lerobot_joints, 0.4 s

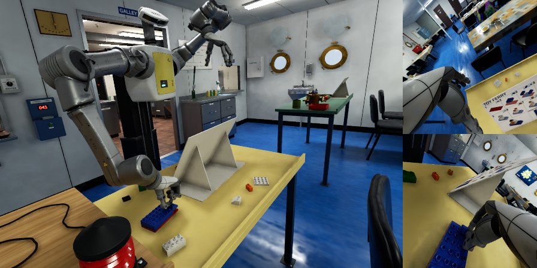R joints 26 87 -96 91 3 34 27, 341 -493 38, 4 6 -100, 27 96 7, 0, tips 18 43 122, 20 58 124, 7 48 71, -11 45 63. L joints 122 44 -81 114 -87 78 -95, 433 -42 542, -9 5 -99, -97 21 10, 104, tips 9 10 133, 25 -112 135, 6 -113 135, -11 -113 131. Torso joints 821. Base. Camera 683 -1054 477, -32 91 -27, 95 31 -8
{"right_j1.pos": 25.8, "right_j2.pos": 86.5, "right_j3.pos": -96.0, "right_j4.pos": 90.8, "right_j5.pos": 2.8, "right_j6.pos": 33.9, "right_j7.pos": 26.9, "right_grip.pos": 0, "right_thumb_x.pos": 18.4, "right_thumb_y.pos": 43.0, "right_thumb_z.pos": 122.4, "right_index_x.pos": 19.8, "right_index_y.pos": 58.3, "right_index_z.pos": 123.5, "right_middle_x.pos": 7.3, "right_middle_y.pos": 47.7, "right_middle_z.pos": 71.3, "right_ring_x.pos": -10.8, "right_ring_y.pos": 44.8, "right_ring_z.pos": 63.3, "left_j1.pos": 121.5, "left_j2.pos": 44.0, "left_j3.pos": -80.9, "left_j4.pos": 114.4, "left_j5.pos": -86.9, "left_j6.pos": 78.5, "left_j7.pos": -94.5, "left_grip.pos": 100, "left_thumb_x.pos": 8.8, "left_thumb_y.pos": 9.9, "left_thumb_z.pos": 133.1, "left_index_x.pos": 24.9, "left_index_y.pos": -112.5, "left_index_z.pos": 134.8, "left_middle_x.pos": 6.5, "left_middle_y.pos": -112.6, "left_middle_z.pos": 135.3, "left_ring_x.pos": -11.4, "left_ring_y.pos": -113.2, "left_ring_z.pos": 131.3, "t1.pos": 820.6, "forward.pos": 0.0, "left.pos": 0.0, "turn_left.pos": 0.0}

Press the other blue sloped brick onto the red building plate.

{"right_j1.pos": 26.1, "right_j2.pos": 85.6, "right_j3.pos": -96.5, "right_j4.pos": 90.0, "right_j5.pos": 2.1, "right_j6.pos": 32.9, "right_j7.pos": 27.3, "right_grip.pos": 0, "right_thumb_x.pos": 18.4, "right_thumb_y.pos": 46.0, "right_thumb_z.pos": 121.3, "right_index_x.pos": 20.3, "right_index_y.pos": 55.0, "right_index_z.pos": 121.8, "right_middle_x.pos": 7.3, "right_middle_y.pos": 47.7, "right_middle_z.pos": 71.4, "right_ring_x.pos": -10.8, "right_ring_y.pos": 45.2, "right_ring_z.pos": 63.2, "left_j1.pos": 121.5, "left_j2.pos": 44.0, "left_j3.pos": -80.9, "left_j4.pos": 114.4, "left_j5.pos": -87.0, "left_j6.pos": 78.5, "left_j7.pos": -94.6, "left_grip.pos": 100, "left_thumb_x.pos": 8.8, "left_thumb_y.pos": 9.9, "left_thumb_z.pos": 133.1, "left_index_x.pos": 24.9, "left_index_y.pos": -112.5, "left_index_z.pos": 134.8, "left_middle_x.pos": 6.5, "left_middle_y.pos": -112.5, "left_middle_z.pos": 135.3, "left_ring_x.pos": -11.4, "left_ring_y.pos": -113.2, "left_ring_z.pos": 131.3, "t1.pos": 820.6, "forward.pos": 0.0, "left.pos": 0.0, "turn_left.pos": 0.0}
